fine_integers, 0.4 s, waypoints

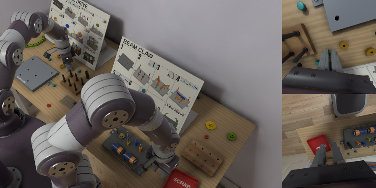R 296 -311 157, -1 0 -100, 1 100 0, 23. L 493 425 20, 0 0 -100, 45 89 0, 10. Base. Camera -36 -496 1029, 49 40 -78, 64 -77 0
29563,-31088,15735,-98,-31347,-58,2322,49267,42534,2001,-7329,-30512,45,1037,0,0,0

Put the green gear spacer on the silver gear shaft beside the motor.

29506,-31094,15713,-99,-31351,-64,2322,49091,41570,10362,-7318,-30474,139,0,-81,20,1
